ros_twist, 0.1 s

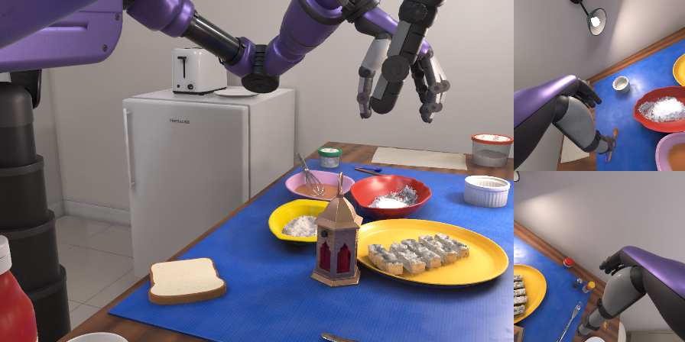R 884 -157 306, 0 0 -100, 100 0 0, 168, tips 26 -18 216, 37 182 218, 7 183 219, -22 184 213, -49 181 180. L 706 507 184, -4 0 -100, -96 -29 3, 117, tips 27 -13 218, 37 -154 219, 7 -157 219, -22 -157 213, -48 -161 189. Camera 880 -736 380, -38 88 -27, 92 39 0

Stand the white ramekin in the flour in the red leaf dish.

right_twist: {linear: {x: 0.000, y: 0.000, z: 0.000}, angular: {x: 0.00, y: 0.00, z: 0.00}}
right_gripper: {position: 0.168}
right_thumb: {thumb_x: 0.000, thumb_y: 0.000, thumb_z: 0.000}
right_index: {index_x: 0.000, index_y: 0.000, index_z: 0.000}
right_middle: {middle_x: 0.000, middle_y: 0.000, middle_z: 0.000}
right_ring: {ring_x: 0.000, ring_y: 0.000, ring_z: 0.000}
right_little: {little_x: 0.000, little_y: 0.000, little_z: 0.000}
left_twist: {linear: {x: 0.209, y: -0.057, z: -0.052}, angular: {x: 0.03, y: -0.04, z: 0.45}}
left_gripper: {position: 0.122}
left_thumb: {thumb_x: 0.000, thumb_y: 0.000, thumb_z: 0.000}
left_index: {index_x: -0.010, index_y: -0.004, index_z: 0.000}
left_middle: {middle_x: 0.000, middle_y: 0.000, middle_z: 0.000}
left_ring: {ring_x: 0.000, ring_y: 0.000, ring_z: 0.000}
left_little: {little_x: 0.000, little_y: 0.000, little_z: 0.000}
